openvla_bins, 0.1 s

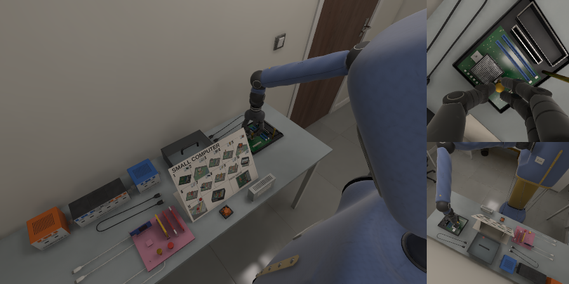R 232 -57 1376, 3 67 74, 99 9 -12, 9, tips 0 -16 176, 15 15 177, -15 15 178. Base. Camera 1065, -3 -67 -74

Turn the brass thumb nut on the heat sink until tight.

128 128 129 130 155 156 0 128 128 128 128 128 128 128 128 128 128 128 128
